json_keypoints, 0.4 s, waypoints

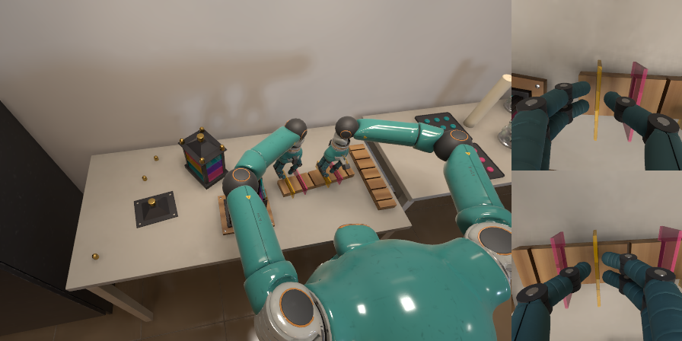R 496 -143 86, -1 1 -100, -5 100 1, 12, tips 0 -15 146, 12 14 146, -12 14 146. L 537 17 78, 0 1 -100, 6 -100 -1, 15, tips 0 17 145, 12 -15 146, -12 -16 146. Base. Camera -37 333 953, 56 -19 -80, -28 -96 3
{"right": {"points": [497.0, -144.0, 206.4, 496.9, -158.8, 86.3, 495.2, -127.2, 86.6], "thumb": [0.0, -15.1, 145.6], "index": [11.5, 13.7, 146.4], "middle": [-11.5, 13.6, 146.1]}, "left": {"points": [537.3, 15.7, 198.2, 538.1, -0.6, 78.0, 536.1, 34.4, 78.4], "thumb": [0.0, 16.7, 145.5], "index": [11.5, -15.1, 146.4], "middle": [-11.5, -15.7, 146.3]}, "base": [0.0, 0.0, 0.000]}

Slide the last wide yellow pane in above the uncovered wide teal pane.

{"right": {"points": [497.7, -144.0, 206.5, 497.2, -158.7, 86.3, 495.2, -127.6, 86.6], "thumb": [0.0, -15.7, 145.6], "index": [11.5, 13.7, 146.9], "middle": [-11.5, 13.8, 146.1]}, "left": {"points": [535.6, 13.8, 173.6, 536.5, -2.6, 53.4, 534.6, 32.4, 53.7], "thumb": [0.0, 16.8, 145.4], "index": [11.5, -15.2, 146.4], "middle": [-11.5, -15.9, 146.3]}, "base": [0.5, 0.3, -0.001]}
